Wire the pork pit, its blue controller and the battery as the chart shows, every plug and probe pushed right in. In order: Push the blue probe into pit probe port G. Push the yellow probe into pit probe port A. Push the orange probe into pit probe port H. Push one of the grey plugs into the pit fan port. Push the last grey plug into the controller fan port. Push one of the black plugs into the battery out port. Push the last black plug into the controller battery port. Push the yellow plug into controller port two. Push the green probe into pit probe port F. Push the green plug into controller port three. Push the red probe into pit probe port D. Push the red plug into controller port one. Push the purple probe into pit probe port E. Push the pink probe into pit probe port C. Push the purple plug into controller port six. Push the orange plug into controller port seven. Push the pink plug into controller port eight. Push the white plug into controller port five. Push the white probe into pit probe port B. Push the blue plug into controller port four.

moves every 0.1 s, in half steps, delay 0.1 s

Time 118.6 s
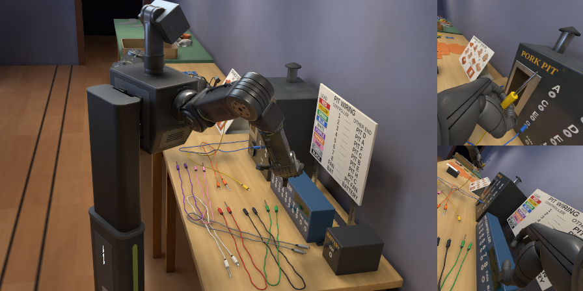C525 R568689593513594532535466587013t514522591i514558591m506537562r491534556l482533550e525596528 L527677729580557481483491402000t513466590i516459591m506462553r491464547l482465543e420638742

Lt503487493i502511491m500500498r500499499l500500499
Lt502493496i502506495r500499498
Lt501499499i500501498l500499498
Lt502500499i501500499m500500501r500500501l500500501
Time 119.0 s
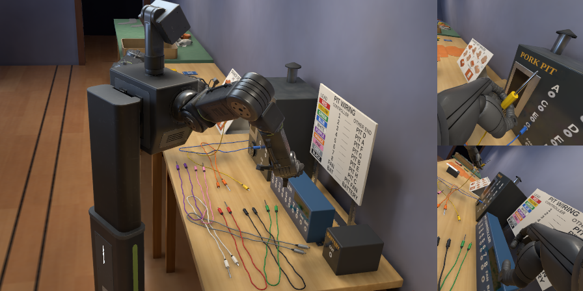C525 R568689593513594532535466587013t514522591i514558591m506537562r491534556l482533550e525596528 L527678729580557481483492402000t513466590i516459591m506462551r491463546l481465542e420638742

Li501500499m500501503r500501503l501501502
Lt501500500m500501504r500502504l501502503
Lm500501504l501501503
Lr500501502
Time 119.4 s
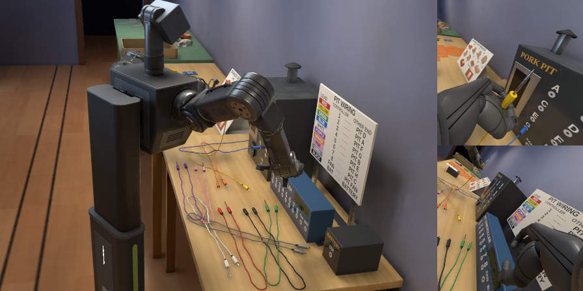C525 R568689593513594532535466587013t514522591i514558591m506537562r491534556l482533550e525596528 L527678729580557481483492402000t514467589i517457591m506463554r491465549l482466544e420638742

hold
Lr500500501
Li500502499m500500501
L493498497
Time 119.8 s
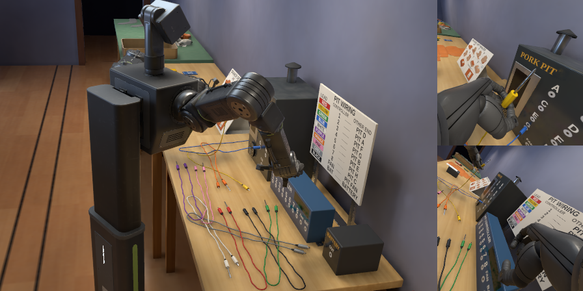C525 R568689593513594532535466587013t514522591i514558591m506537562r491534556l482533550e525596528 L527678729580557481483492402000t514467589i517457591m506463556r491465550l482466545e420638742

L488498496t501499500
L484502489501502502500
L482512485500504504500
L488524479502508508500
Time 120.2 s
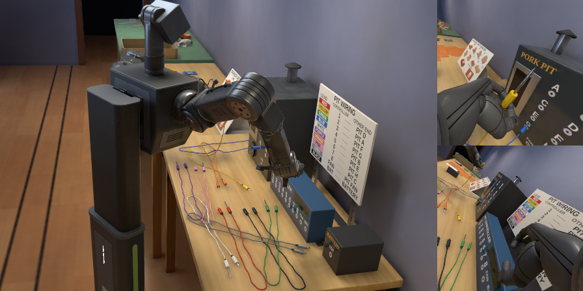C525 R568689593513594532535466587013t514522591i514558591m506537562r491534556l482533550e525596528 L526678728580557481483492402000t514467590i517458591m506463557r491465551l482466545e419638742

L497536476505510511500
L507544473508510514500i500502499
L513552471511510514500t501498499
L518558468513512518500e555510497
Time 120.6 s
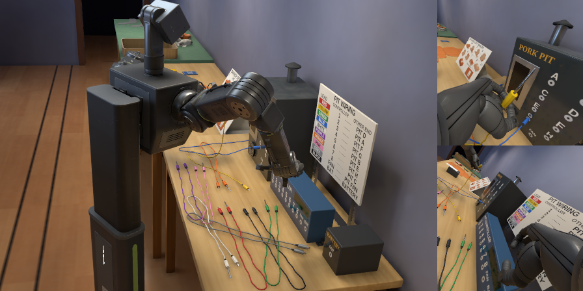C525 R568689593513594532535466587013t514522591i514558591m506537562r491534556l482533550e525596528 L525684724575563479478494403000t514467590i517458591m506463557r491465551l482466545e422640742

L522566468516514523500
L522562470516514523500
L518552475515512521500t500498500
L510536482511508514500
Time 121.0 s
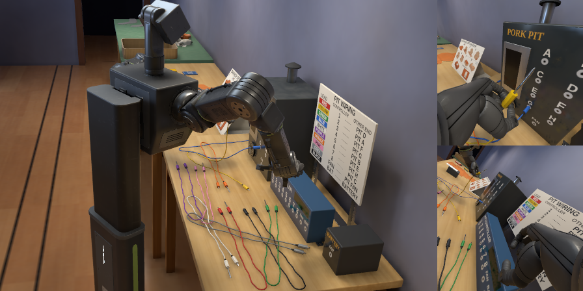C525 R568689593513594532535466587013t514522591i514558591m506537562r491534556l482533550e525596528 L529695719565573480471499404000t514467589i517458591m506463557r491465551l482466545e432642741

hold
hold
hold
hold
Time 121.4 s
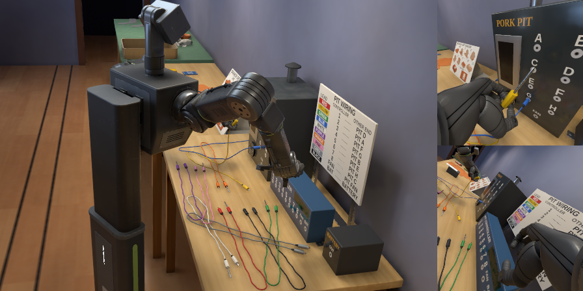C525 R568689593513594532535466587013t514522591i514558591m506537562r491534556l482533550e525596528 L530698718561577481469501405000t514466590i517458591m506463557r491465551l482466545e434643741

L502510496502504503500
L509526492506508510500
L519552481512516521500e551506488
L527574474518522529500e573504481
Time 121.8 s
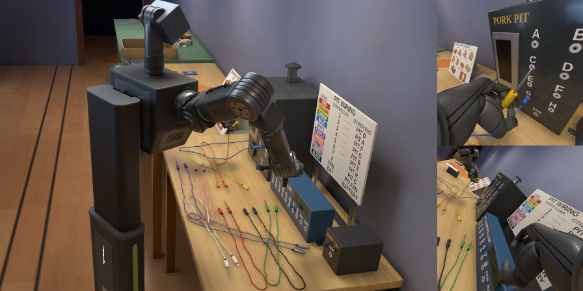C525 R568689593513594532535466587013t514522591i514558591m506537562r491534556l482533550e525596528 L531702717556580481465502406000t514466590i517458591m506463557r491465551l482466545e438644740

L532594471522530536500
L533604473524534539500
L530610477524538539500e587520461
L524614478523538538500t501496498i500505497l500501501e582526457
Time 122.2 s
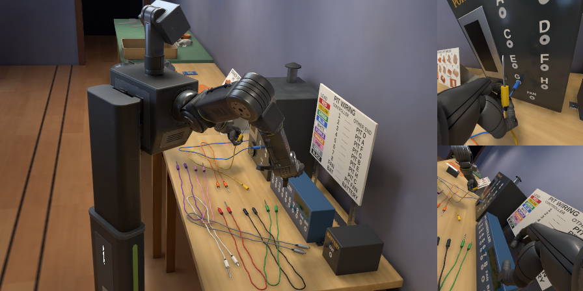C525 R569689593513594532535466587013t514522591i514558591m506537562r491534556l482533550e525596528 L537719712535592483448504415000t514466590i517458591m506463557r491465551l482466545e452646735

L519616481522538533500t502489494i502512492e577528453
L514616484521538531500t503484490i503517487m500500499r500500499l500500499
L509606488518534526500m500500498r500500498
L504594491514528522500m500500498l501499498
